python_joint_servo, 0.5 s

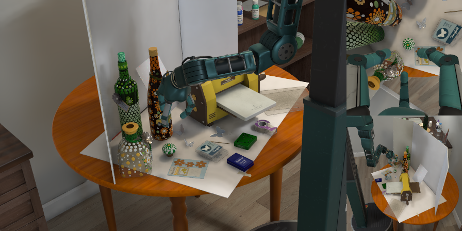R joints -72 1 93 -55 -78 -103, 312 286 167, 30 0 -95, -95 3 -30, 61, tips 0 -38 152, 33 19 152, -34 19 152. Torso joints 840. Camera -858 1169 1074, 68 -52 -53, -64 -76 -8
arm.servo_j([-1.249, 0.015, 1.628, -0.964, -1.359, -1.791])
arm.gripper.move(0.061)
arm.move_thumb(0.000, -0.038, 0.152)
arm.move_index(0.033, 0.019, 0.152)
arm.move_middle(-0.034, 0.019, 0.152)
torso.move(0.840)

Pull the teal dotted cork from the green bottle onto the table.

arm.servo_j([-1.156, 0.161, 1.901, -0.897, -1.608, -2.153])
arm.move_index(0.034, 0.019, 0.152)
arm.move_middle(-0.034, 0.020, 0.152)
